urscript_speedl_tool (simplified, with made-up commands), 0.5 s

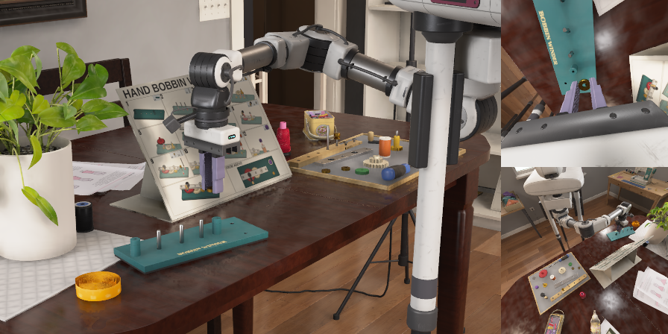R -79 475 1547, -1 100 2, -70 -2 71, 21. Base. Camera 583, 0 27 96, 100 1 0

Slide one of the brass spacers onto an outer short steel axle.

speedl(in_tool([0.222, -0.013, 0.036, 0.00, 0.01, -0.36]), a=5)
rq_move(255)
set_base([0.000, 0.000, 0.000])
